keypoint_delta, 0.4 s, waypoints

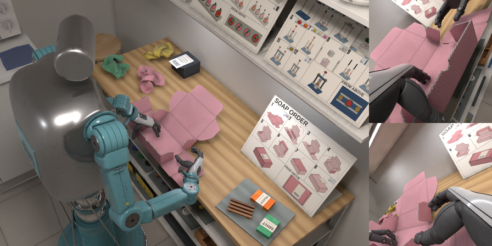R 33 1307 1088, -53 20 83, 85 2 53, 66, tips 15 7 125, 21 88 126, 4 88 126. L -149 1349 1226, -7 100 0, -97 -7 -24, 96, tips 16 7 124, 21 -105 124, 2 -105 125. Base. Camera 2170, 2 72 70, 100 -2 0

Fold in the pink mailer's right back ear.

R501501500496500498503500503t500500500i499500500m500500500 L501500500505500501496499498t499502500i500500500m505499501 B500500500
